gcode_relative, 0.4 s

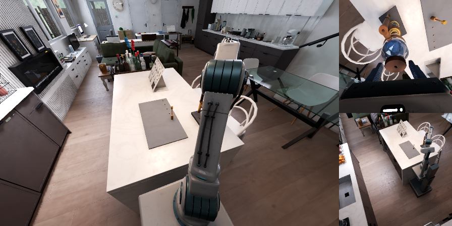R 568 -375 380, 36 -17 -92, 41 91 -1, 74. Base. Head -19 42. Camera 2 123 714, 70 -24 -67, -32 -95 0

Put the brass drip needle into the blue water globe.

G91 G1 X-2.3 Y16.4 Z32.0 A-0.2 B-0.7 C0.8 S67.9
